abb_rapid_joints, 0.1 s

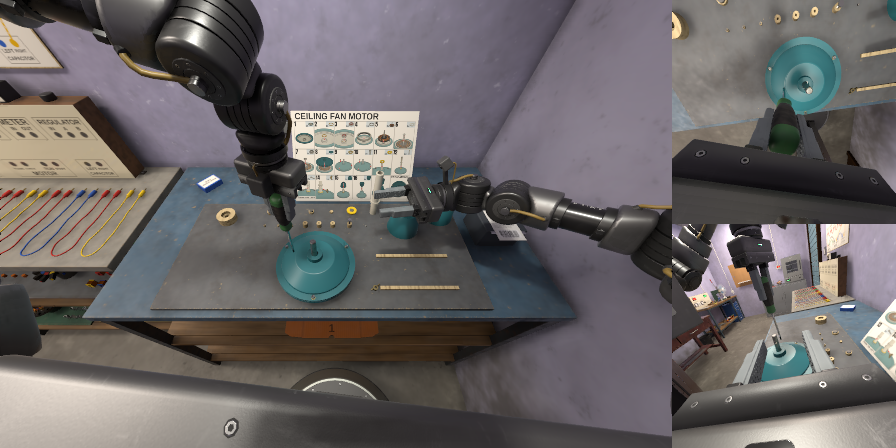R joints 78 43 -99 98 0 45 -109, 510 -62 217, -19 98 -6, 98 19 0, 50. L joints 132 21 -115 123 -62 28 -6, 429 148 255, 0 0 -100, -28 -96 0, 29. Torso joints 696. Base. Head 6 50. Camera 127 8 587, 64 6 -77, 10 -100 0
T_ROB_R: MoveAbsJ [78.5,43.3,-98.6,97.9,-0.4,44.8,-108.5], vmax, fine, tool0;
T_ROB_R: g_MoveTo 50.5;
T_ROB_L: MoveAbsJ [131.7,21.0,-114.7,122.6,-62.1,28.0,-6.5], vmax, fine, tool0;
T_ROB_L: g_MoveTo 29.2;
Set_torso [695.6];
Set_base [0.0,0.0,0.0];
Set_head [5.7,49.9];

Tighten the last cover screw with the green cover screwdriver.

T_ROB_L: MoveAbsJ [131.4,18.9,-110.4,125.9,-62.1,28.0,33.0], vmax, fine, tool0;
T_ROB_L: g_MoveTo 0.0;
Set_base [-0.1,0.0,0.0];
